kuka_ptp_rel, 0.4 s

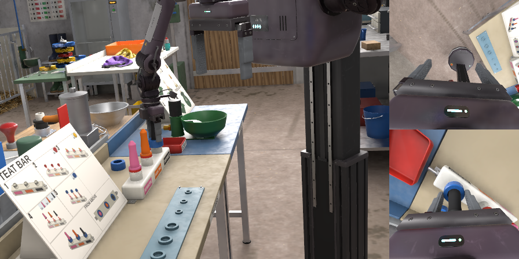R joints 35 107 -109 91 -18 13 -90, 100 -627 109, 0 0 -100, 17 99 0, 52. L joints 140 34 -126 105 -77 38 152, 467 181 482, 0 0 -100, 0 -100 0, 110. Torso joints 899. Base. Camera 1076 862 639, -59 -76 -28, -77 63 -9

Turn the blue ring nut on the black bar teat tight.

R: PTP_REL {A1 2.23, A2 0.26, A3 -1.26, A4 0.23, A5 -1.09, A6 -0.88, A7 15.11}
R: GRIP(43.3)
